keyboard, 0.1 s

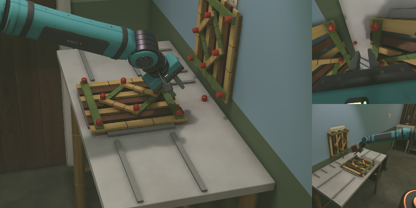R 91 768 1359, 46 77 44, -72 61 -33, 23. Camera 853, 2 52 85, 100 -4 0

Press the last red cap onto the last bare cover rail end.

> d16 f5 w11 i2 l2
